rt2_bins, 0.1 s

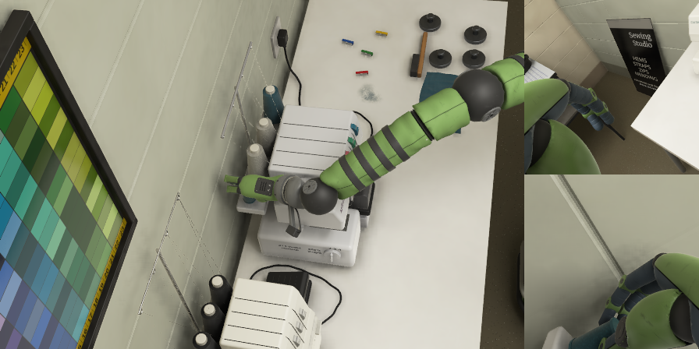R 768 -724 239, -22 -56 -80, 50 -77 40, 29, tips 15 21 147, 23 66 144, 6 65 144. L 660 -18 470, 0 0 -100, -100 0 0, 118, tips 15 27 141, 23 -110 144, 6 -110 144. Camera 1363 95 1751, -35 -45 -82, -65 75 -13

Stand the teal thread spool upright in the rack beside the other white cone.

0 127 128 127 128 128 128 224 129 128 128 128 128 128 128 128 128 128 128 128 128 128 128 0 128 128 128 128 128 128 128 128 128
